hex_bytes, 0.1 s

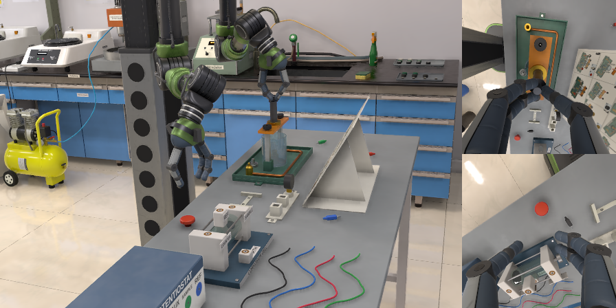R -125 502 1322, 0 100 0, 73 0 69, 51, tips 0 -34 145, 12 33 146, -12 34 147. L 116 410 1784, 0 100 0, 93 0 -36, 2, tips 0 11 145, 12 -10 146, -12 -7 146. Base. Camera 651, -2 32 95, 100 5 0

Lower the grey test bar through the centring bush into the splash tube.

80080080080080080099E8008008008008008008008008008038008A9800800800FFF800800800800800800800800800800800800
